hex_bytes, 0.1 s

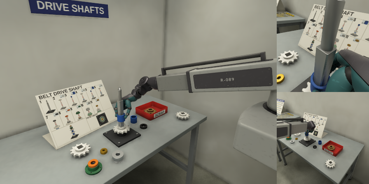R -103 430 836, -19 87 -45, -92 0 40, 38, tips 15 19 122, 24 71 123, 6 71 123, -8 29 64, -17 31 56. Base. Camera 560, 0 33 94, 100 1 0

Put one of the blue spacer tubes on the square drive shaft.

7C480186A800800800C1F800800800800800800800800800800800800800800800800800800
